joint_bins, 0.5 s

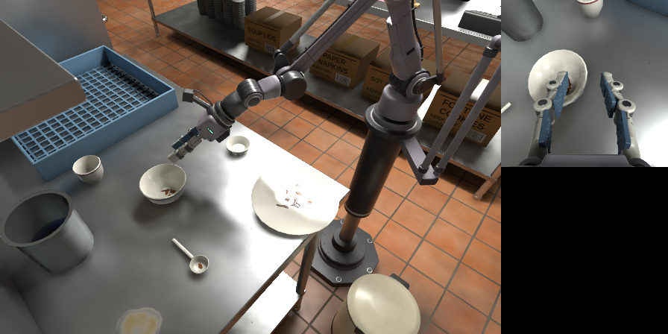R joints -20 31 130 -15 39 -145, 636 194 99, 79 12 -61, -2 -98 -22, 44. Camera 459 767 655, -1 -67 -74, -100 3 -2

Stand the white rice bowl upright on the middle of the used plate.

128 140 132 128 127 128 107
